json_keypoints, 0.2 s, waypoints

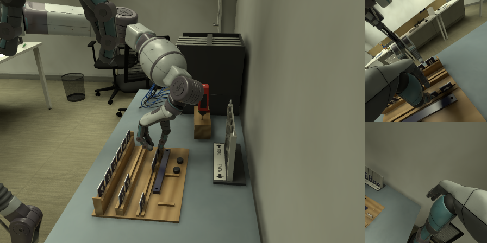R 605 -339 1339, 0 0 -100, 100 0 0, 119, tips 21 -14 152, 30 130 154, 6 130 155. L 635 157 865, 0 0 -100, 100 -1 0, 14, tips 21 -40 153, 30 -75 155, 5 -75 154. Base. Camera 808 -720 1433, -7 88 -47, 100 8 0
{"right": {"points": [605.2, -338.5, 1459.4, 535.6, -338.8, 1339.4, 674.6, -338.8, 1339.3], "thumb": [21.3, -13.6, 151.9], "index": [29.9, 129.6, 153.6], "middle": [5.8, 130.3, 154.5]}, "left": {"points": [634.8, 156.6, 984.7, 652.3, 156.3, 864.7, 618.0, 156.8, 864.6], "thumb": [21.2, -40.4, 153.3], "index": [30.2, -75.5, 154.7], "middle": [5.4, -74.9, 154.1]}, "base": [0.0, 0.0, 0.000]}

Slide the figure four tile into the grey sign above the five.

{"right": {"points": [605.3, -338.3, 1459.6, 535.7, -338.7, 1339.6, 674.7, -338.7, 1339.5], "thumb": [21.2, -13.5, 151.9]}, "left": {"points": [634.7, 156.6, 977.7, 652.5, 156.3, 857.7, 617.8, 156.7, 857.6], "thumb": [21.2, -40.5, 153.3], "middle": [5.5, -74.5, 155.0]}, "base": [0.2, 0.0, 0.000]}
